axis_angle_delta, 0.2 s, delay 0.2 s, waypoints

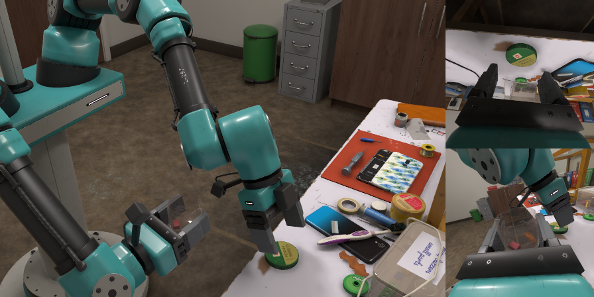R 716 -199 852, 23 96 17, 97 -23 0, 56. L 848 -110 808, 42 -5 -91, 14 99 1, 75. Camera 1073 -654 1355, -45 71 -54, 84 54 0

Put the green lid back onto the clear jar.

right position: 0.0 -0.1 0.0; rotation: -0.70 0.16 -0.69 0.1; gripper: 4.6
left position: 0.6 -0.1 -1.1; rotation: 0.20 -0.24 -0.95 0.2
